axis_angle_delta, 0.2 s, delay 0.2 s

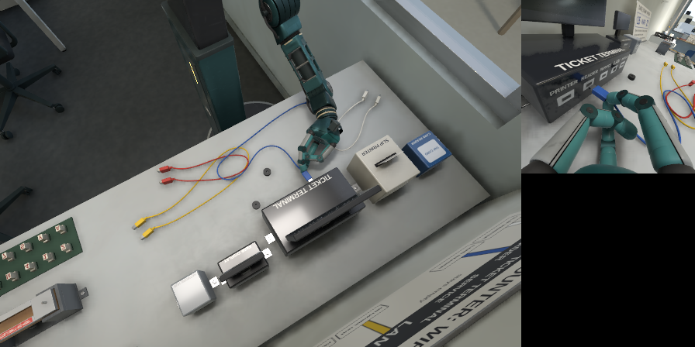R -43 -451 44, -83 -49 -25, -43 87 -25, 15, tips 0 29 106, 6 3 149, -10 6 153. Base. Camera -282 -675 798, 15 34 -93, 86 -50 -5

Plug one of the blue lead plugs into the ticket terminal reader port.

position: 0.0 -0.1 0.1; rotation: 0.16 0.59 0.79 0.3; gripper: 1.1; index: -1.4 -0.8 -1.1; middle: 1.1 -0.7 -0.6
base: 0.0 0.0 0.0
